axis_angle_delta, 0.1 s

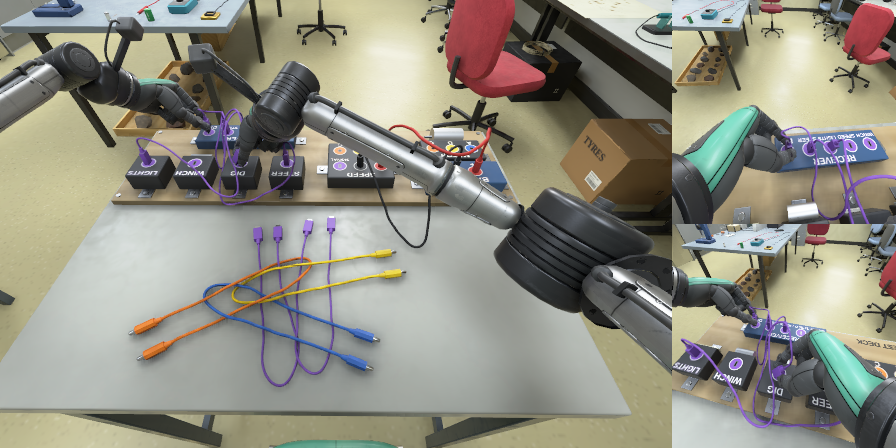R 599 168 66, 0 56 -83, 100 -8 -6, 0, tips 9 38 124, 25 55 126, 7 45 63, -10 43 56, -22 41 51. L 717 273 54, 2 -60 -80, -98 -18 11, 1, tips 19 -36 125, 16 -59 126, 7 -45 62, -10 -43 56, -22 -42 51. Base. Head 0 40. Camera 160 -1 400, 64 0 -77, 0 -100 0

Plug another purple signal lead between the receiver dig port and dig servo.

right position: 0.1 0.1 -0.4; rotation: -0.82 0.54 -0.17 0.3; thumb: 0.8 1.7 -0.6; index: -0.5 -1.8 -0.8; middle: 0.0 0.0 0.0; ring: 0.0 0.1 -0.1; little: 0.0 0.0 0.0
left position: -0.1 0.2 -1.3; rotation: 0.48 0.88 -0.01 0.9; gripper: 0.0; thumb: -0.2 -1.8 -0.7; index: 0.3 2.0 -0.8; middle: 0.0 0.0 0.0; ring: 0.0 0.0 0.0; little: 0.0 0.0 0.0
base: 0.0 0.0 0.0
head: 0.2 -0.1
